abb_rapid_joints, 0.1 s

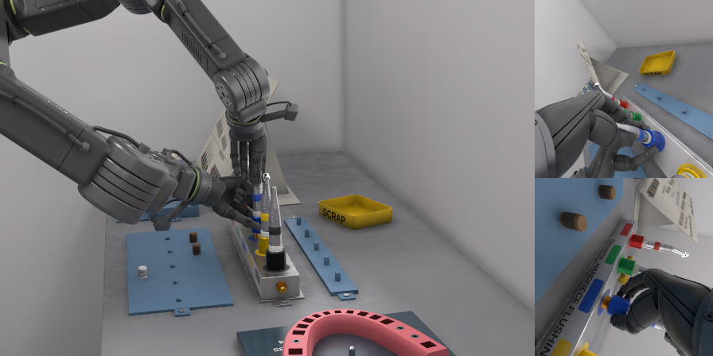R joints 56 23 -95 102 -12 -64 20, 536 11 64, 77 -33 -55, 40 92 1, 25, tips 12 20 104, 21 58 106, 6 58 105, -9 36 47, -18 35 42. L joints 110 -16 -142 68 114 -80 144, 539 10 144, 0 0 -100, -22 -98 0, 10, tips 13 -26 105, 18 -48 106, 3 -49 106, -10 -42 102, -23 -44 92. Torso joints 810. Base. Camera 329 -1433 514, 15 96 -25, 99 -16 -3
T_ROB_R: MoveAbsJ [55.5,22.9,-94.5,102.5,-11.8,-63.7,20.2], vmax, fine, tool0;
T_ROB_R: g_MoveTo 25.5;
T_ROB_R: Set_thumb [12.3,19.8,104.0];
T_ROB_R: Set_index [21.0,58.0,105.8];
T_ROB_R: Set_middle [5.9,57.8,105.0];
T_ROB_R: Set_ring [-8.8,36.1,46.8];
T_ROB_R: Set_little [-18.4,35.3,42.5];
T_ROB_L: MoveAbsJ [110.3,-15.7,-141.8,68.4,113.6,-80.5,144.3], vmax, fine, tool0;
T_ROB_L: g_MoveTo 10.0;
T_ROB_L: Set_thumb [12.7,-25.8,104.7];
T_ROB_L: Set_index [17.8,-48.3,105.6];
T_ROB_L: Set_middle [3.0,-48.6,105.6];
T_ROB_L: Set_ring [-10.1,-41.9,102.5];
T_ROB_L: Set_little [-22.8,-43.8,92.0];
Set_torso [809.6];
Set_base [0.0,0.0,0.0];

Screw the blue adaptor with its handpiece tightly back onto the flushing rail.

T_ROB_R: MoveAbsJ [55.2,22.6,-94.6,101.8,-12.2,-63.4,20.4], vmax, fine, tool0;
T_ROB_R: g_MoveTo 10.5;
T_ROB_R: Set_thumb [12.5,41.0,97.1];
T_ROB_R: Set_index [18.9,48.3,103.2];
T_ROB_R: Set_middle [5.1,47.0,101.3];
T_ROB_R: Set_ring [-8.6,35.9,46.6];
T_ROB_R: Set_little [-18.1,35.3,42.4];
T_ROB_L: MoveAbsJ [109.6,-15.9,-142.0,67.8,113.3,-80.3,144.4], vmax, fine, tool0;
T_ROB_L: g_MoveTo 0.0;
T_ROB_L: Set_thumb [13.5,-33.0,102.9];
T_ROB_L: Set_index [17.8,-43.8,104.5];
T_ROB_L: Set_middle [3.2,-46.4,104.7];
T_ROB_L: Set_ring [-10.1,-41.8,102.5];
T_ROB_L: Set_little [-22.7,-44.2,92.0];
Set_base [0.0,0.1,0.0];
